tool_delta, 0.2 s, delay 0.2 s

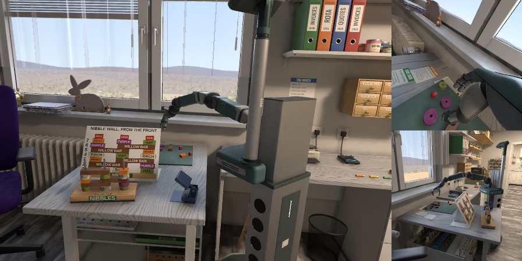R -221 407 1777, -27 96 -9, -31 0 95, 60, tips 15 9 124, 24 84 125, 6 85 125. Base. Camera 1341, 1 23 97, 100 -4 0

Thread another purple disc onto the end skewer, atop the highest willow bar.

R501499522505479473500t500500500i500500500m500501500
